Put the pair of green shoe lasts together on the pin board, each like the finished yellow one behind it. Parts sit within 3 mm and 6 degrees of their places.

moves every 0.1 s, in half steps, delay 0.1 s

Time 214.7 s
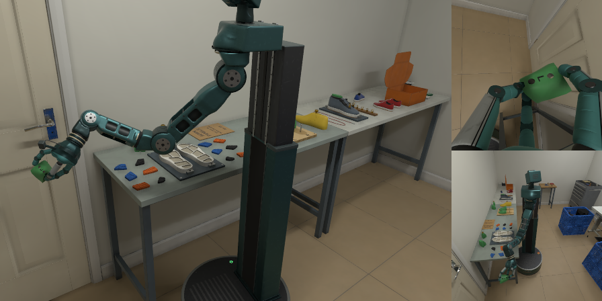C524 R351653526437577493487499599038t500493652i560534653m495503652e449628557

B475500499
B467500499
B460500498
B454500498
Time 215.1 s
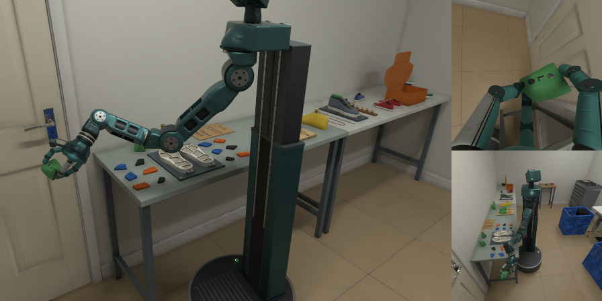C524 R361653533437577493487498599038t500493652i560534653m495503652e460628564

B449500497
B444500497
B439500496
B434500496
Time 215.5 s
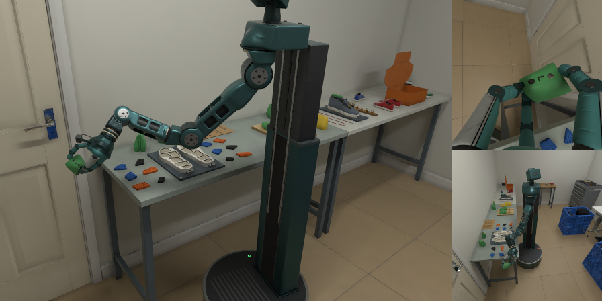C524 R381653544437577493488498599038t500493652i560534653m495503652e481628575

B431500496
B429500496
B428500496
B426500495
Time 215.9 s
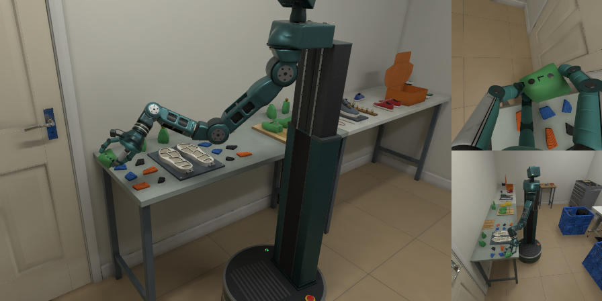C524 R407652559437577494489499599038t500493652i560534653m495503652e507628589

B426501495
B426501495
B427500497
B429500499
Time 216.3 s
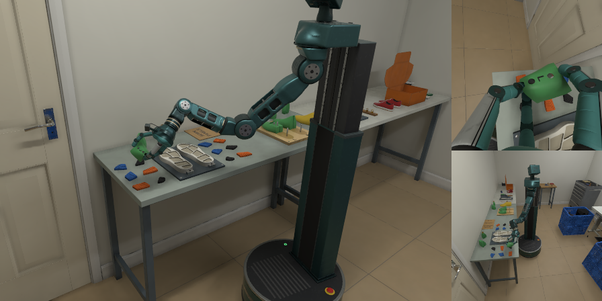C524 R438652578437577495490499600038t500493652i560534653m495503652e535628604

B433500497
B437500496
B440500496
B445500496
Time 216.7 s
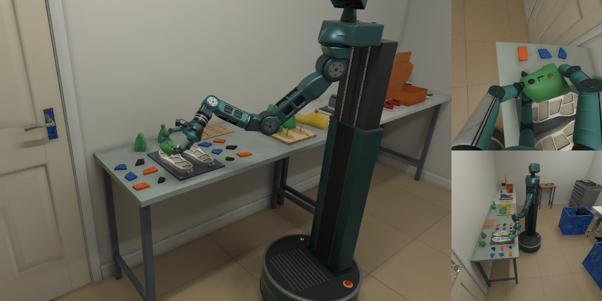C524 R462652591437577495491499600038t500493652i560534653m495503652e560628616

B451500497
B457500498
B463500498
B470500498
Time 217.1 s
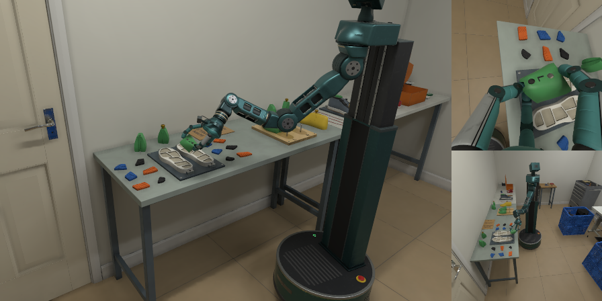C524 R478652599436577496492499600038t500493652i560534653m495503652e577628625

B477500498
B484500499
B492500500
B495500498
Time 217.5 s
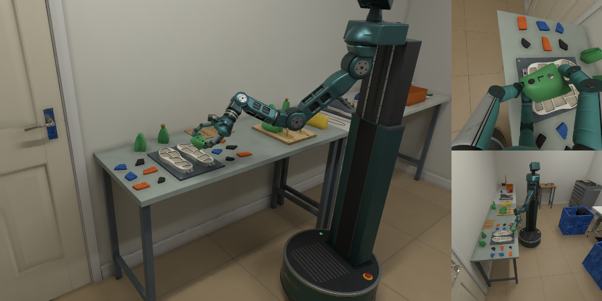C524 R486652604436577496492499600038t500493652i560534653m495503652e583628628

B490500491
B479501480
R506494505 B468501469
R509490510 B458502460
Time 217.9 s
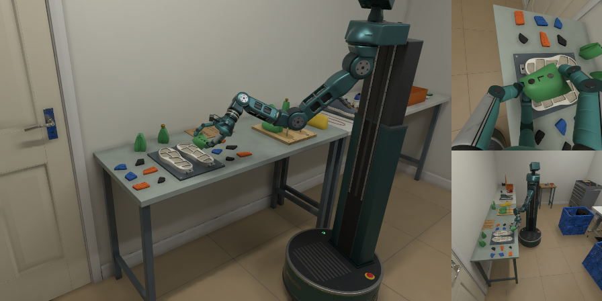C524 R490653616437578500498498600038t500493652i560534653m495503652e590628635

B450502453
R503498503500502500500 B442503446
B437503441
B434504437
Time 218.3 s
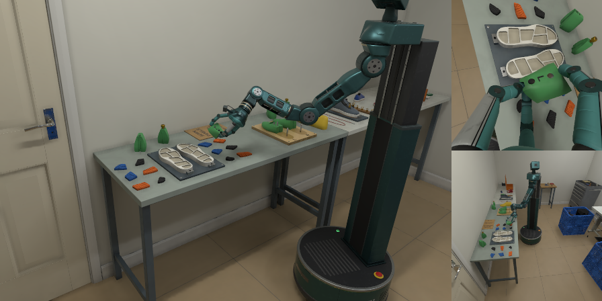C524 R507653647438578509512498599038t500493652i560534653m495503652e612628655

R504496501 B432504435
B430504435
B431504436
B435504439
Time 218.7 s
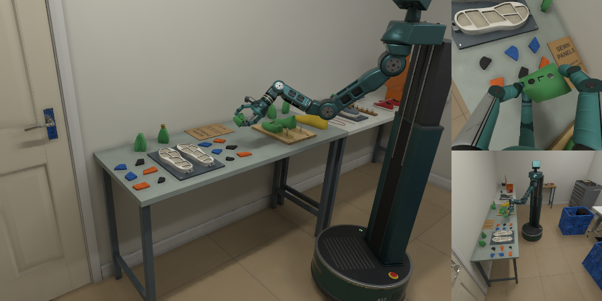C524 R539652685440578520530499595038t500493652i560534653m495503652e643628674

B440504443
R497500497 B447503451
B455502459
B464502467
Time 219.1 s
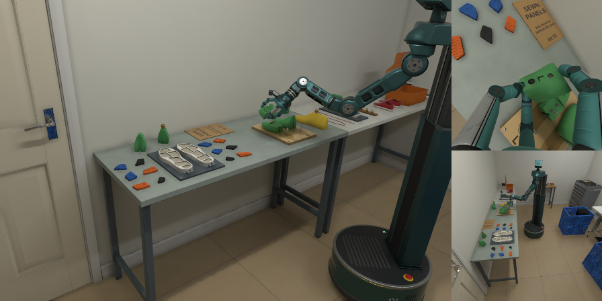C524 R571652713444577530545499589038t500493652i560534653m495503652e670628684

R495502497 B473501475
B484501486
R494504495 B495501495
B504501491
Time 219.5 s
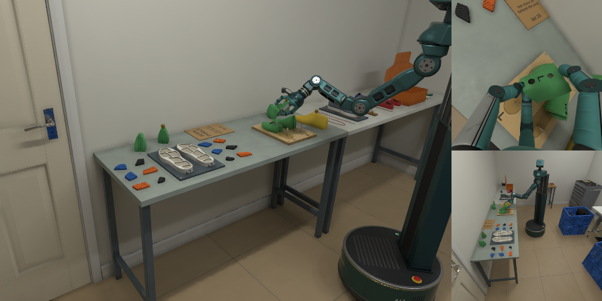C524 R585652722446577533551499586038t500493652i560534653m495503652e679628686

B510501479
R497502503 B515500464
R502500506 B520500452
B525499443
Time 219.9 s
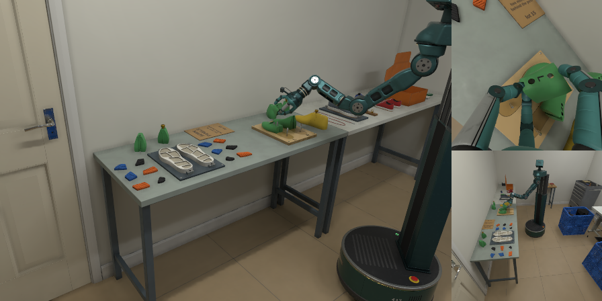C524 R585652736449577538558498582038t500493652i560534653m495503652e676628693

B530499434
R499502502 B533498425
B536498419
B537497416
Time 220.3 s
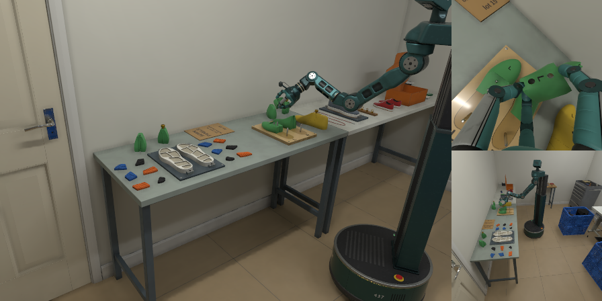C524 R590652765456577545570498571038t500493652i560534653m495503652e673628710

B538497415
R502498501 B538497415
B537497419
B534497423
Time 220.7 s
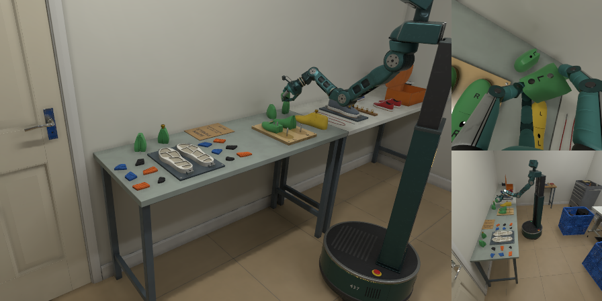C524 R605652804468578554585498553038t500493652i560534653m495503652e673628732

B531497431
B528498440
B524498451
R499498498 B518498462
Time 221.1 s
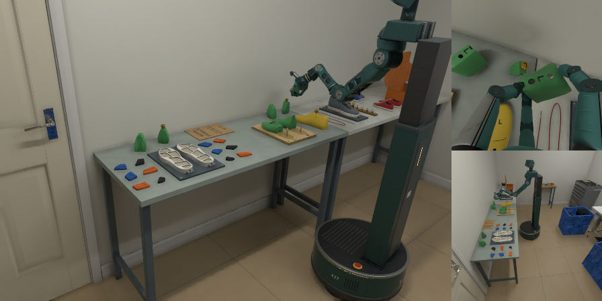C524 R627653835480578560594499534038t500493652i560534653m495503652e677628747

R497498497 B512499474
B506499488
R498496494
hold
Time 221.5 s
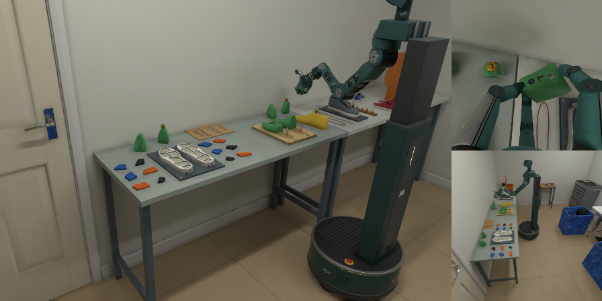C524 R632653842483578561596498529038t500493652i560534653m495503652e678628751

hold
hold
hold
R493500485496496499500 B500500500
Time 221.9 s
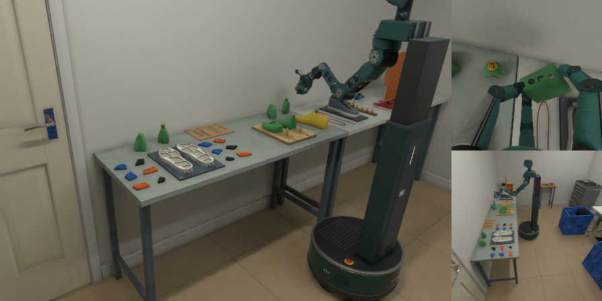C524 R632652841483577561596498529038t500493652i560534653m495503652e678628751

R485500463492490500500
R475500439485482500500
R467502420481476499500
R458504402475468501500
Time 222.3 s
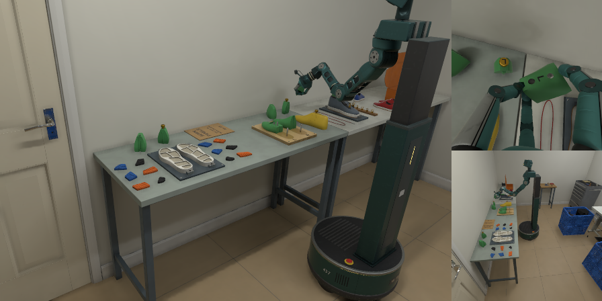C524 R628652831477582553592501538038t500493652i560534653m495503652e677629749

R449506388471464502500
R448504382470464505500
R447506380469464507500
R446506378467464510500
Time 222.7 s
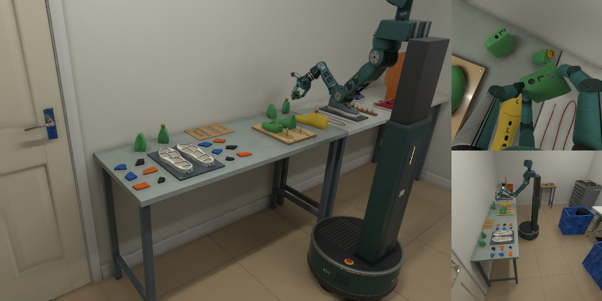C524 R618654807465589529580513558038t500493652i560534653m495503652e675632745

R446506378467464510500
R446508378468464512500
R446508378467466514500
R446508378468468518500
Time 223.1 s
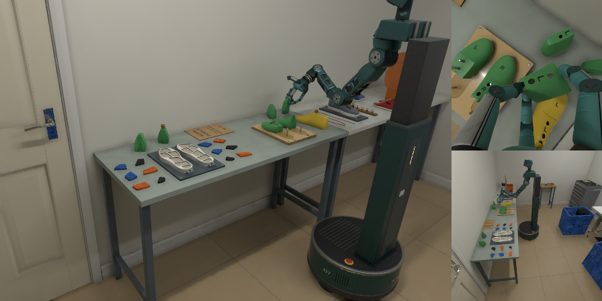C524 R606655781454589498561533572038t500493652i560534653m495503652e671635740

R447508380468468518500
R447508380468470520500
R448508384469472522500
R453510393471474521500
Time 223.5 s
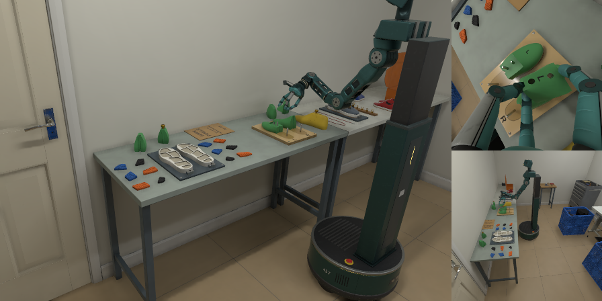C524 R593657752446576464536559572038t500493652i560534653m495503652e668638733

R460516408474478518500
R471528433481486514500
R481536458488492510500
R492524481t500511494i486492501m513492491
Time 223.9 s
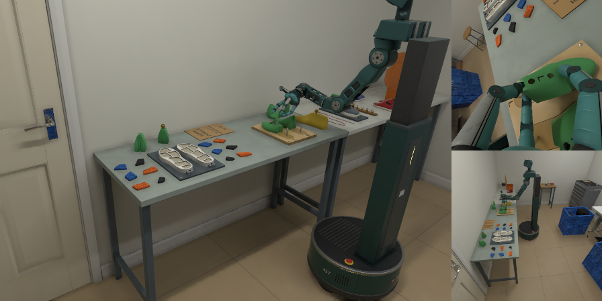C524 R587661737444565449522571567038t500493652i560534653m495503652e666639728

R499508496498498501500
hold
R501500502
hold
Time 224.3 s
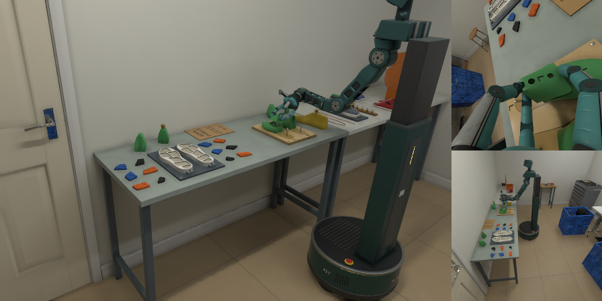C524 R586663735444564447520573566038t500493653i560535653m495503652e666639728

R500504500501500502500
R500508500501500504500
R500510500
R500510500
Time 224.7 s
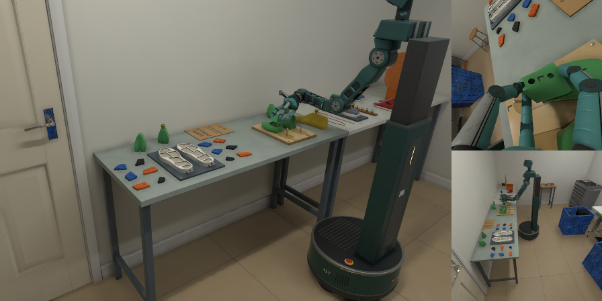C524 R586665735443563447519573566038t500493653i560535653m495503652e666639728

R500512500
R500512500
R500510500
R500510500
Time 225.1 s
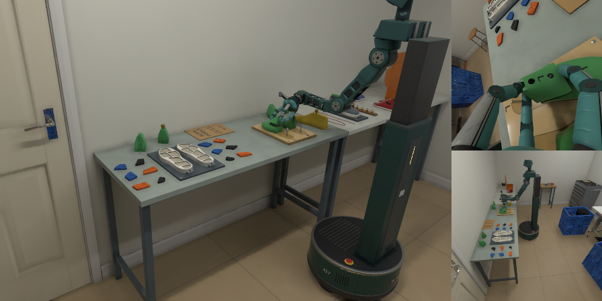C524 R586667735443563447519573566038t500493653i560535653m495503652e666639728

R500510500
R502512499t500512494m514492491
R502512499t500514492i483490501m516491489
R500510500t500515491i480488501m518490487
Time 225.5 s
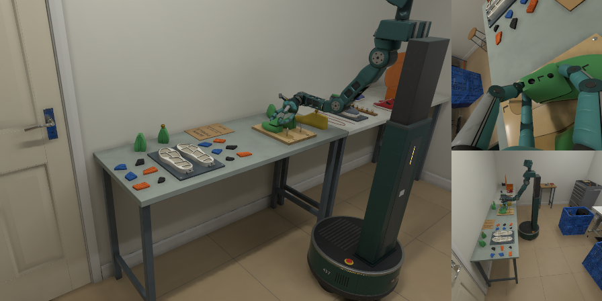C524 R586670735443563447519573566038t500493653i560535653m495503652e666639728

Rt500516491i479488501m519489486
hold
hold
Rt500495499i504502500m496502500
hold
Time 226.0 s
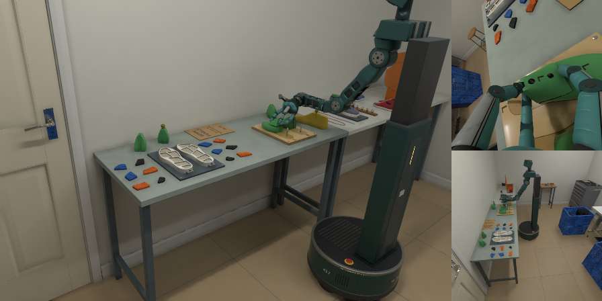C524 R586670735443563447519572566038t500493652i560534653m495503652e666639728

Rt500495499i504502500
Rt500495499i504502500m496502500
Rt500494500i504502500m496502500
Rt500493500m496502500
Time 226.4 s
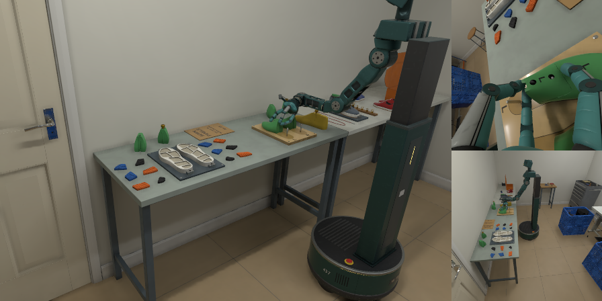C524 R586670735443563447519572566050t500486651i565537653m491505652e666639728

Rt500491501m496502500
Rt500491502m496502500
Rt500493501m496502499
Rm495503500
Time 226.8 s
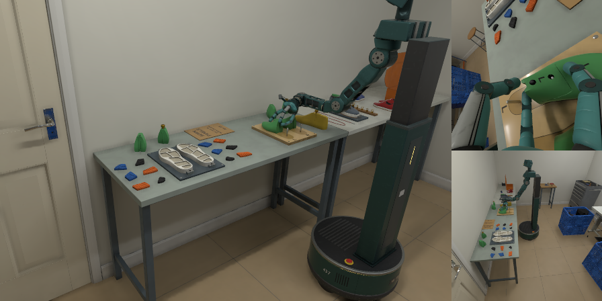C524 R586670735443563447519573566061t500476652i567539653m487508652e666639728

Rt500498500m495503501
Ri500500499m493504501
R501496502m495503501
R501472502504502499500
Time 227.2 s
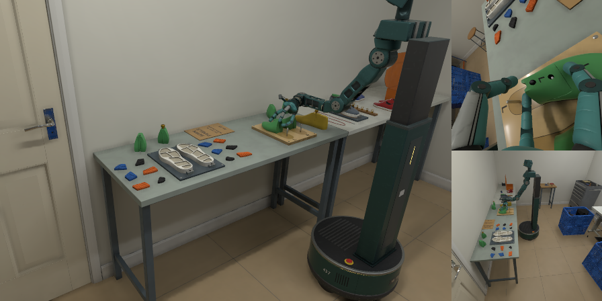C524 R586670735443563447519573566068t500473652i566538653m480511652e666639728

R502450506510506499500
R502454512530514495500
R503470522547522490500
R503480530557530487500
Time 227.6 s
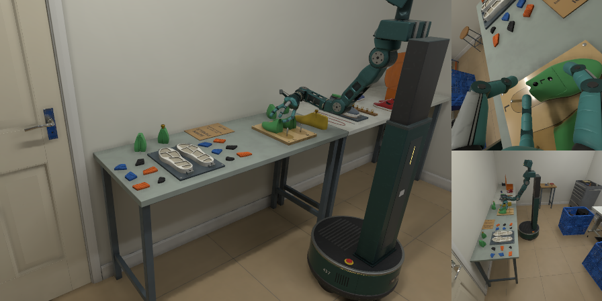C524 R586662738442572461526561575070t500473652i567539652m478512652e669642724

R504484541559534488500
R505488565551540489500
R507494592539546490500
R508500617517548495500
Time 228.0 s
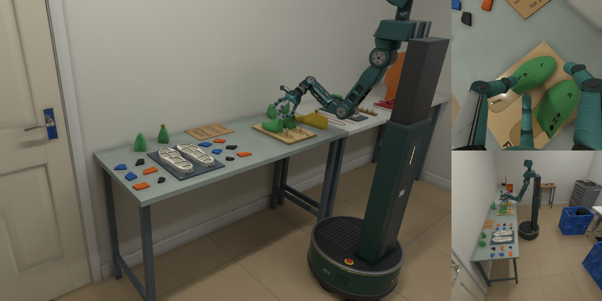C524 R588660750445583507551527582070t500473652i567539652m478512652e671645719

R512504634500548500500
R512506643498548499500
R512506643505550496500
R510504635519554492500
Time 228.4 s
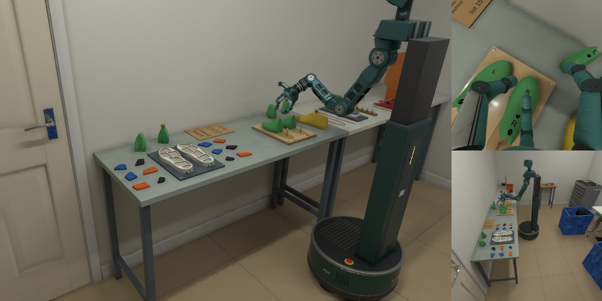C524 R590661779454584528577523560070t500473652i567539652m478512652e669641727

R507504627529556487500
R504506616535554485500
R505508605536548487500
R503516580529536491500
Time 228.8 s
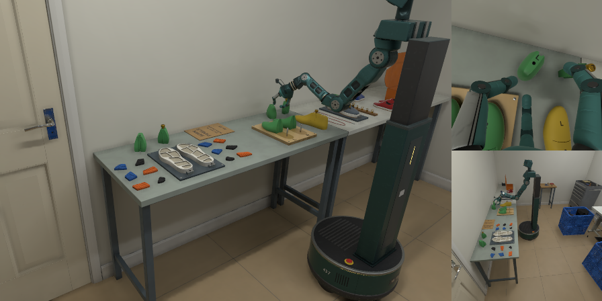C524 R592662809481576562597505524070t500473652i567539652m478512652e663637731

R502524556519524494500
R500518527511512497500
hold
R499500498
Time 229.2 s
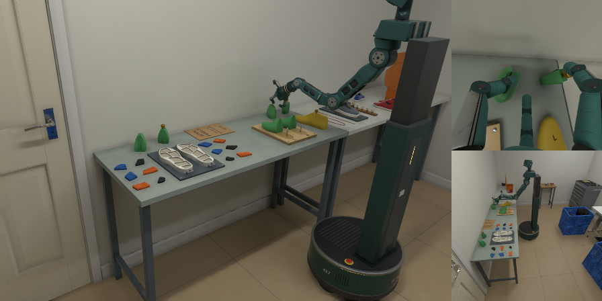C524 R593665817490571570599500514070t500473652i567539652m478512652e661635731

hold
Rt500491500i495497501
Rt500486502i490494502
Rt500486502i490494502
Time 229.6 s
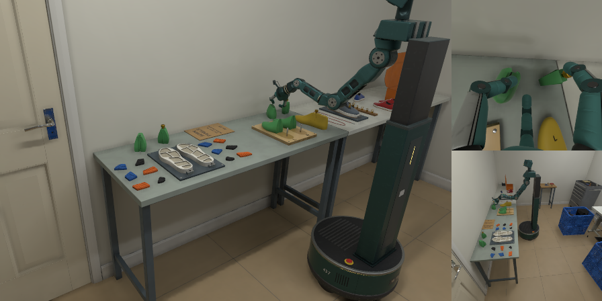C524 R593665817490571570599500514071t500468653i564537653m478512652e661635731

Rt500486501i490494502
Rt500486501i490494501
Rt500486500i490494501
Rt500486499i490494500
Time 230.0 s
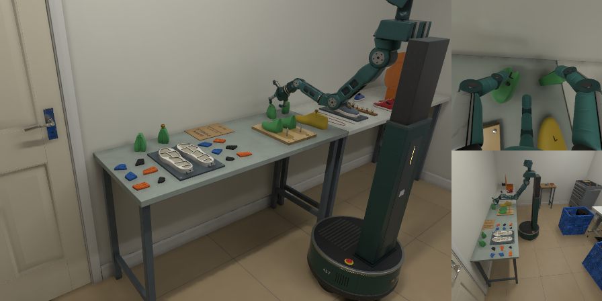C524 R593665817490571570599500514073t500450655i552530655m478512652e661635731

Rt500486499i490494500
Rt500488499i490494500
Rt500492499i490494499
Rt500493500i490494499
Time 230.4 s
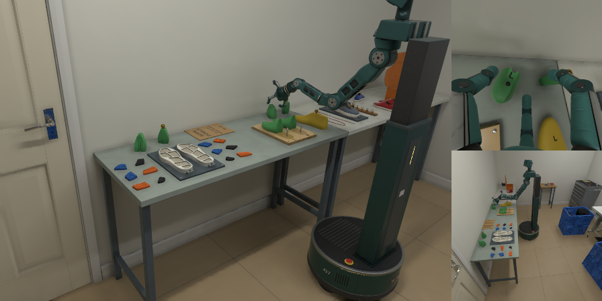C524 R593665817490571570599500514075t500433654i540523655m478512652e661635731

Rt500495500i491495499
Rt500496500i492495499
Rt500495500i492496499
Rt500495500i493496499
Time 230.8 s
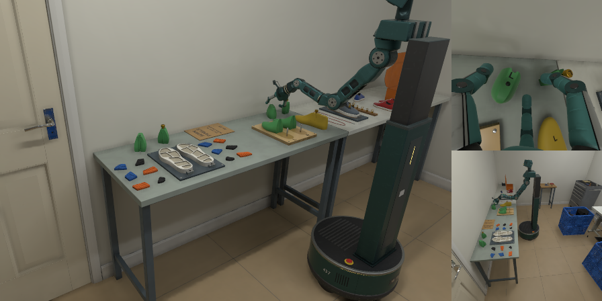C524 R593665817490571570599500514071t500427653i529517654m478512652e661635731

Rt500495499i494496499
Rt500494499
hold
R500504500t500506500i498499500m502499500
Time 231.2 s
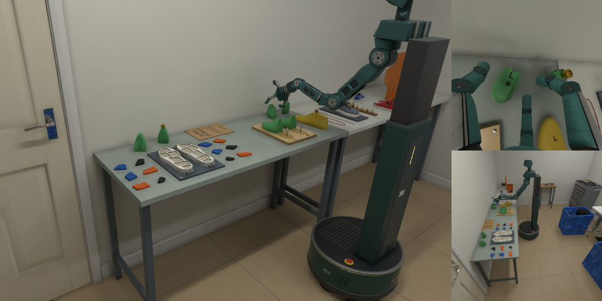C524 R593665817490571570599500514071t500420653i523513653m478512652e661635731

R499524498t500517500i495497500m504498500
R499550498500498500500m504497500
R499562498500496500500t500513500i495497500m504497500
R501560498t500511500i495497500m504497500
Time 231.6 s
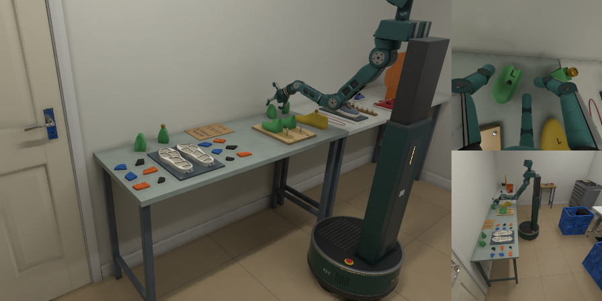C524 R593672816489571570599500515055t500435653i518511653m482511653e662636731

R501550498t500509500i495497500m505497500
R499540498t500502500i495497500m505497500
R500526500i495497500m501500500
R500516500t500502500i498499499m501499499
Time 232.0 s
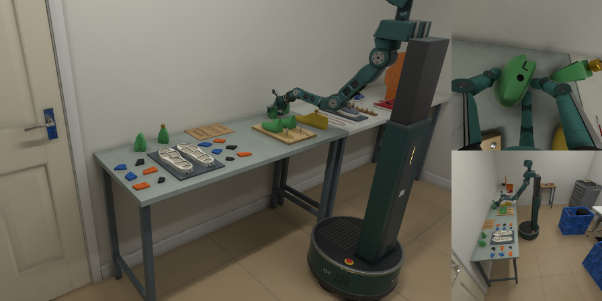C524 R593681816489570570599500515044t500440653i513508653m487508653e662636730

R500510500t500511499i492495495m507496496
Rt500519499i484491490m515491492
Rt500524498i479487486m519488488
Rt500524498i480488487
